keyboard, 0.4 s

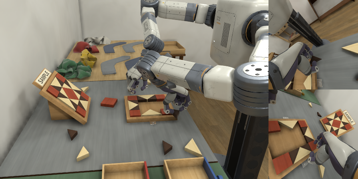R 16 431 878, -1 100 1, -74 0 -67, 19, tips 16 23 106, 17 70 108, 6 44 73, -10 40 65, -22 40 58. L 153 426 700, 0 100 0, -92 0 -38, 13, tips 17 -27 107, 17 -66 107, 6 -44 68, -10 -40 61, -21 -39 55. Camera 475, 0 43 90, 100 0 0

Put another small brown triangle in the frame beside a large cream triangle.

R> a24 r3 w67 e35 little 1 -1 1 L> a48 r21 w52 q23 x13 index 0 0 1 middle 0 0 -3 ring 0 -1 -2 little -1 -1 -3
